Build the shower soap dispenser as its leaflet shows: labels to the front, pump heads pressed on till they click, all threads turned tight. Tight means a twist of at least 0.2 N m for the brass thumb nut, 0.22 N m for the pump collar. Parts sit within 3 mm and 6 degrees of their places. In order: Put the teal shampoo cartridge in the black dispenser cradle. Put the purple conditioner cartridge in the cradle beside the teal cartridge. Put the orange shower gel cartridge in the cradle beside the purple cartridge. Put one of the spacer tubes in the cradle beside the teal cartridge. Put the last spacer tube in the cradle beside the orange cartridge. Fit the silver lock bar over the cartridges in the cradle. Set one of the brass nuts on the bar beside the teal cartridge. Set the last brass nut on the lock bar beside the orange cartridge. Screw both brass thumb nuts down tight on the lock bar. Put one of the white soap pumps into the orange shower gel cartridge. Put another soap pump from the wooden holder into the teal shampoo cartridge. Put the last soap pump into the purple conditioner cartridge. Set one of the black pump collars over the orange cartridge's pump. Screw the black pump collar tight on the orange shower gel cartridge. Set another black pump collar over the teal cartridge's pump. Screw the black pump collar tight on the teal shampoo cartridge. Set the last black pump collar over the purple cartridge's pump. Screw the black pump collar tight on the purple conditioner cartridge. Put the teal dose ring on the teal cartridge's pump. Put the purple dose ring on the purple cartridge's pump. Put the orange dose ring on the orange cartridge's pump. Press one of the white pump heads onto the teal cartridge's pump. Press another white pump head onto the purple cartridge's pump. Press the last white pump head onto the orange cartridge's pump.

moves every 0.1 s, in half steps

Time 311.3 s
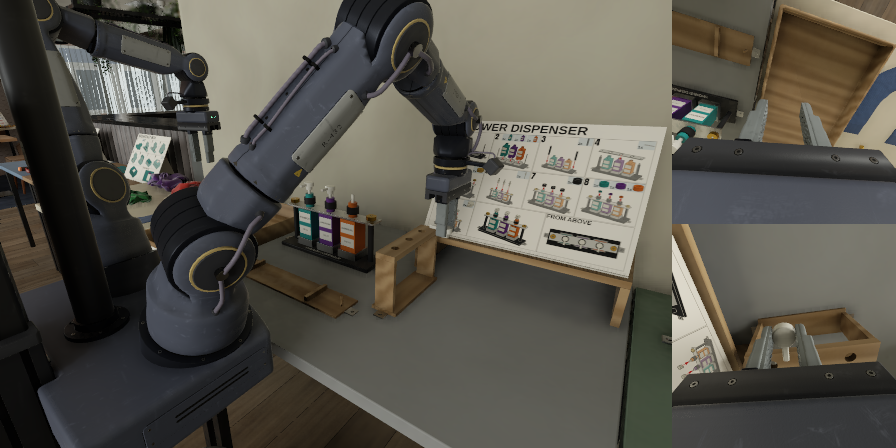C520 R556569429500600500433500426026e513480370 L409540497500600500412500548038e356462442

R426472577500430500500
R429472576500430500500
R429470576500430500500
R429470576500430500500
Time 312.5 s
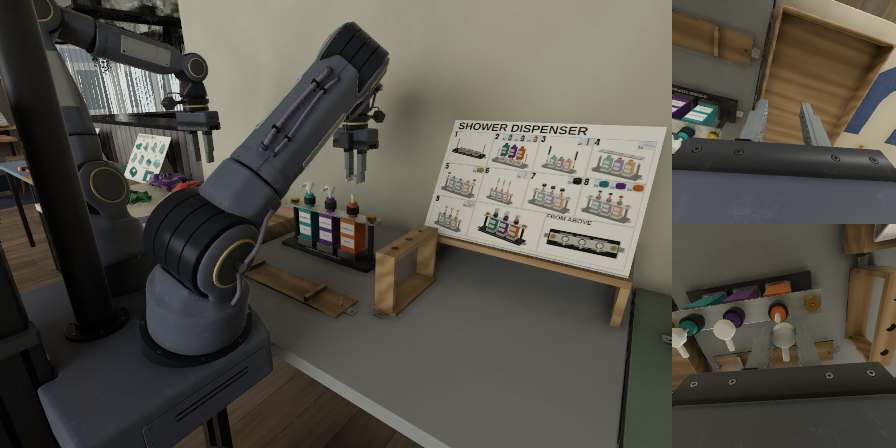C520 R510551479500600500575499434026e505488401 L409540497500600500412500548038e356462441

R492496505502492501500
hold
hold
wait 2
R501498496
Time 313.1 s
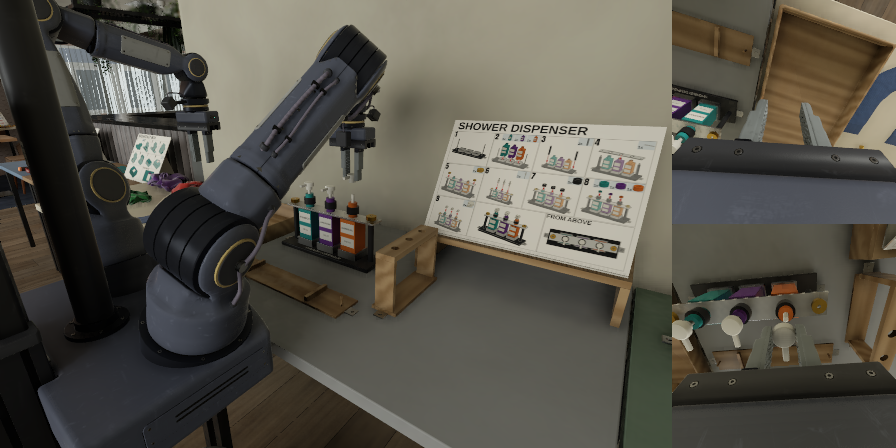C520 R509551480500600500577500436026e505488401 L409540497500600500412500548038e356462441

R503498497
hold
hold
hold
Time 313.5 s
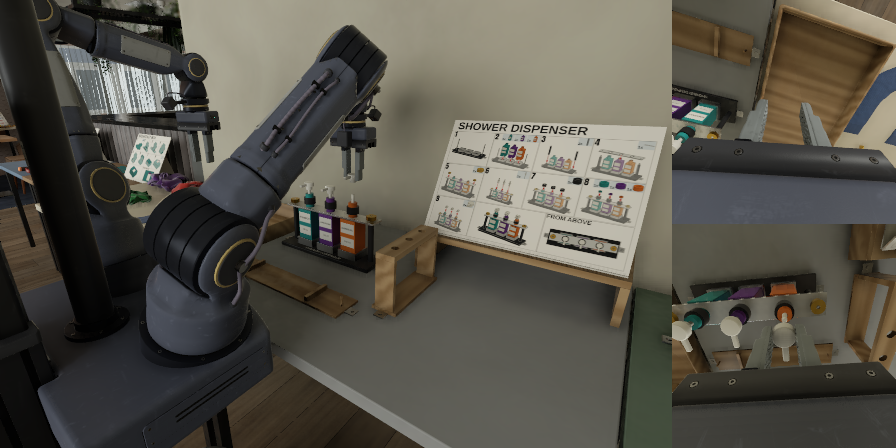C520 R510551480500600500577500436026e505488401 L409540497500600500412500548038e356462441

R500518496
R500536496
R500536496
R499524497e510512502
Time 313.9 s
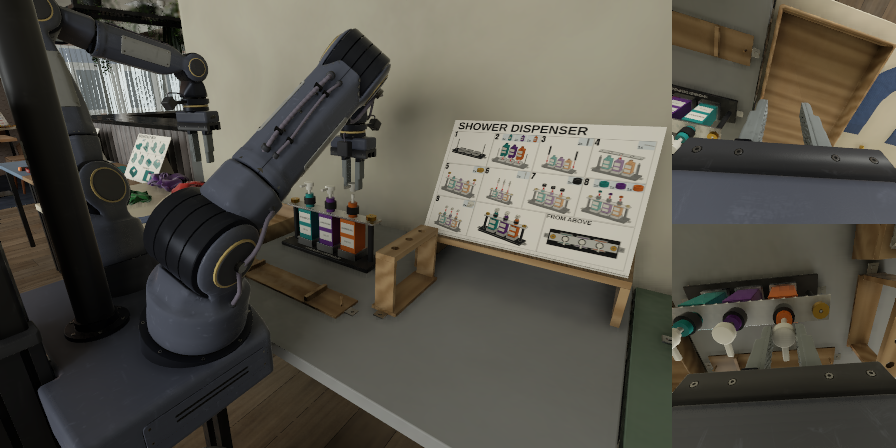C520 R510557479500600500577500436026e506489401 L409540497500600500412500548038e356462441

R499518497
R499514497
R499506497
R501504498
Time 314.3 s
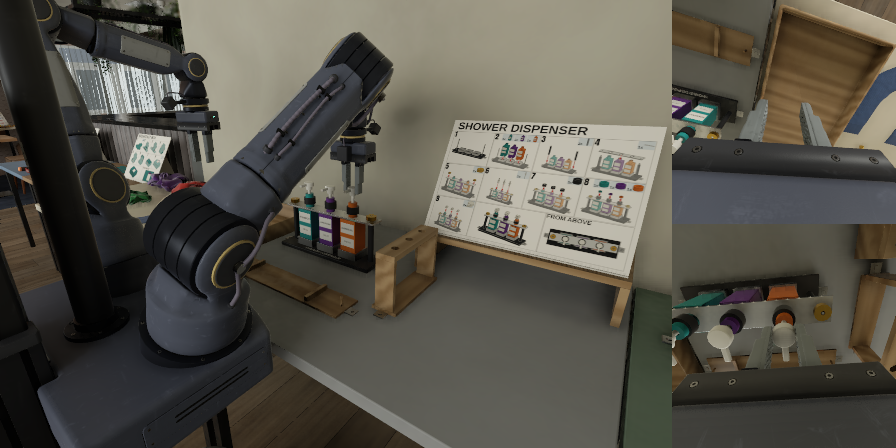C520 R510559479500600500577500436026e507490401 L409540497501600500412500548038e356462441

hold
hold
R501510498
R501518498
R501522498
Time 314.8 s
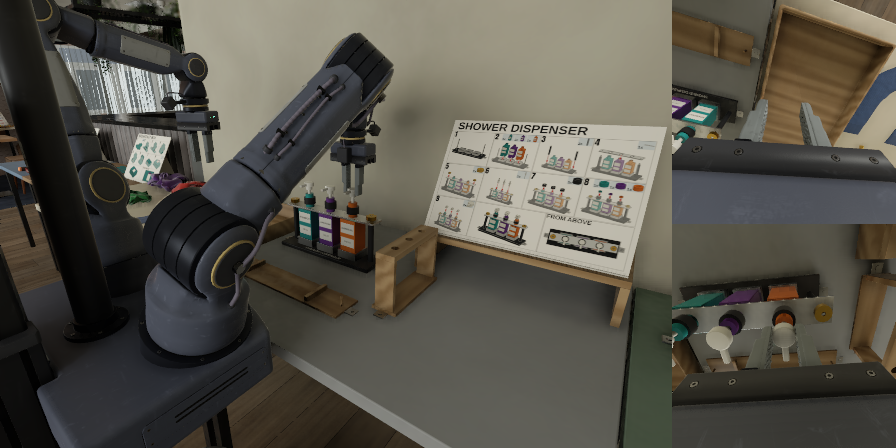C520 R510560479500600501577500436026e507491401 L409540497501600500412500548038e356462442

R501524498
hold
hold
R501504498
R501496498
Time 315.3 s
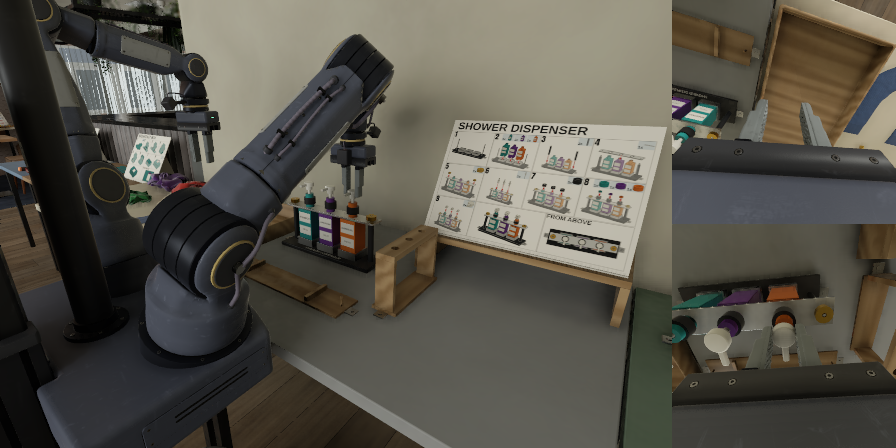C520 R510561479500600500577500436026e508491401 L409540497500600500412500548038e356462442

R501494498
hold
hold
hold
R501496498501500498515
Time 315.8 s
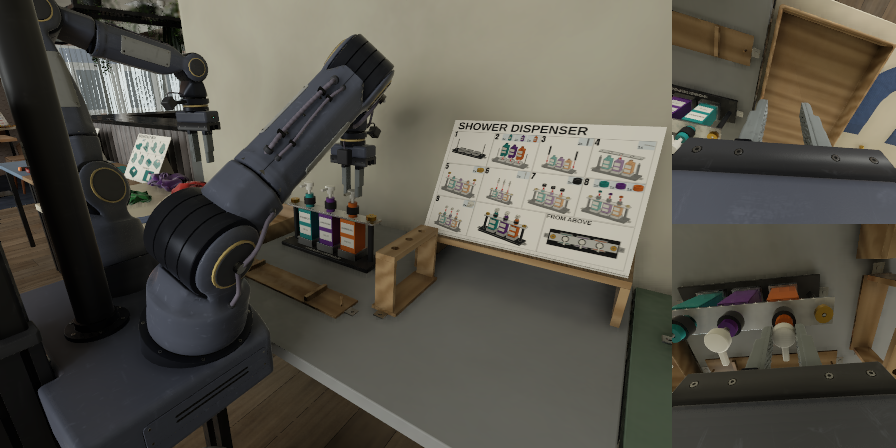C520 R510561479500600500577500436026e507491401 L409540497501600500412500548038e356462441

R501498498
R501500498
hold
hold
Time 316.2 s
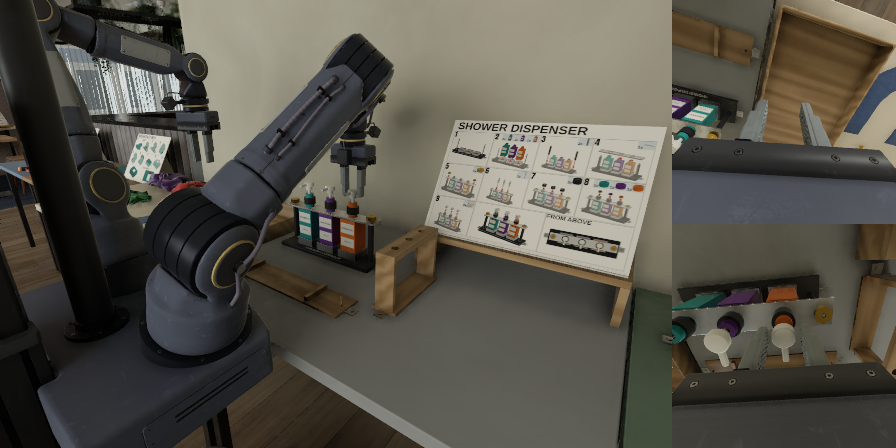C520 R510561479500600500577500436037e507491401 L409540497501600500412500548038e356462441

hold
hold
hold
R497466497
R495434490
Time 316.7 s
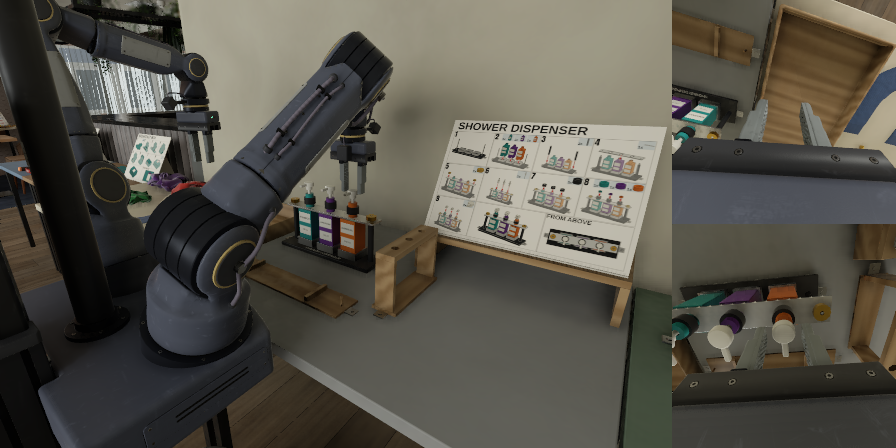C520 R509557479501600500577500436041e507490401 L409540497500600500412500548038e356462441

R487416472
R479418449
R469428429
R464446416
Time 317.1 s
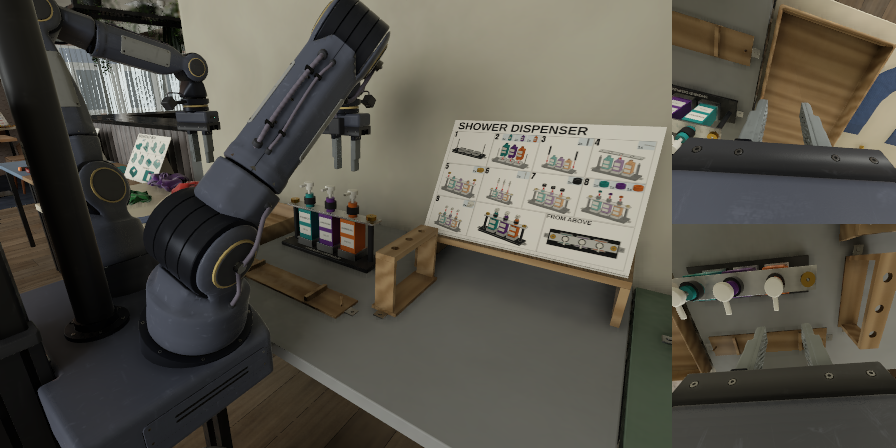C520 R504541467501600501577500436041e504480390 L409540497501600500412500548038e356462441

R461456410
R459462410
R467470423
R474476439
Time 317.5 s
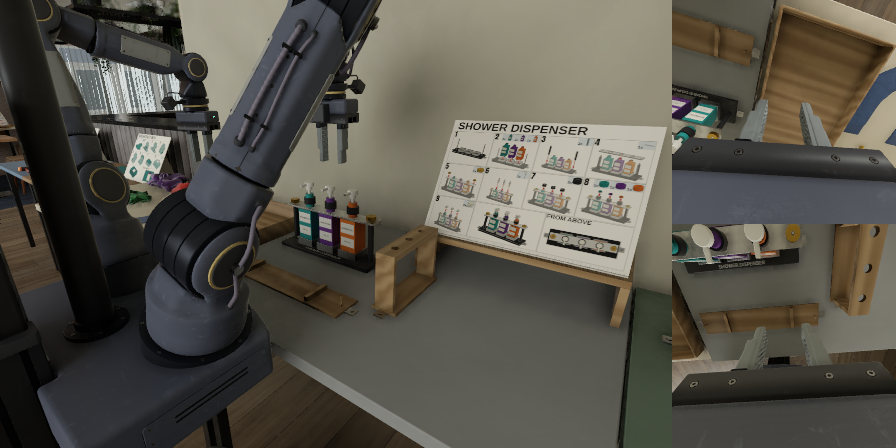C520 R497533450501600501577500436041e500470373 L409540497501600500412500548038e356462442

R486488465
hold
hold
hold
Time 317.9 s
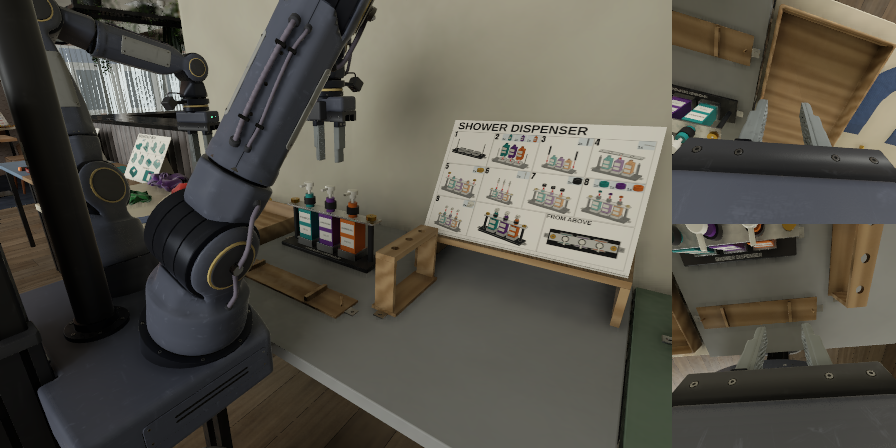C520 R496532447501600500577500436041e498469369 L409540497500600500412500548038e356462442

hold
R499498497
hold
hold
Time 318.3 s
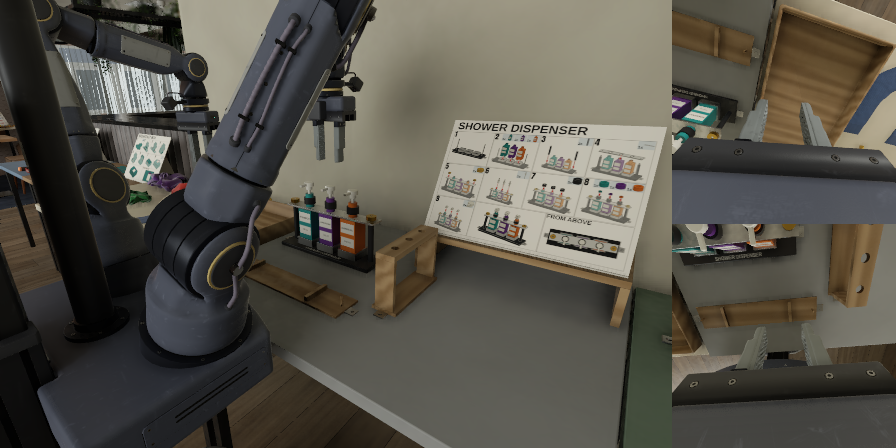C520 R496532447501600500577500436041e498469369 L409540497500600500412500548038e356462442

hold
hold
hold
hold
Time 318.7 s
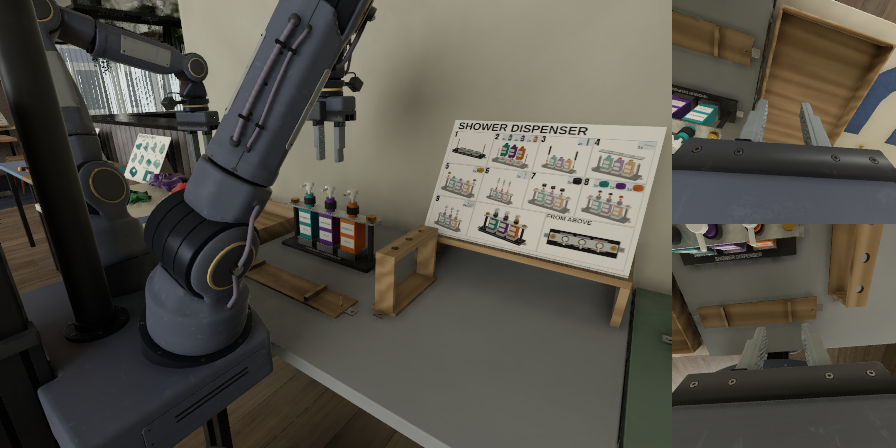C520 R496532447501600500577500436041e498469369 L409540497500600500412500548038e356462442

done
